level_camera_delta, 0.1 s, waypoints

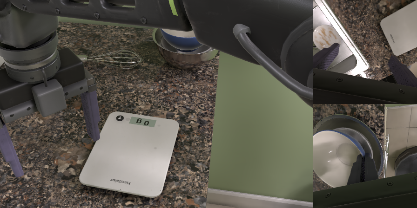R 149 493 901, -29 96 0, 96 29 -1, 4. L -151 404 375, 0 100 0, 82 0 57, 110. Camera 609, -1 65 76, 100 1 0

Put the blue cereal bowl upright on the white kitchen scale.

R500495500500500501496 L500500500500500500500
